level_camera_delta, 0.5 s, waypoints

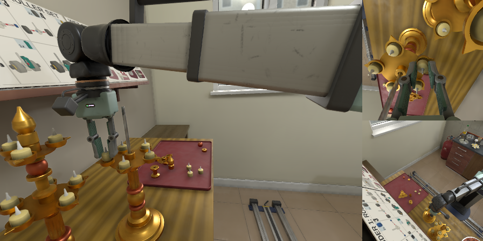R -185 152 353, 1 100 0, -100 1 0, 21. Camera 403, -1 25 97, 100 6 0

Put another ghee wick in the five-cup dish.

R500509499500500500510
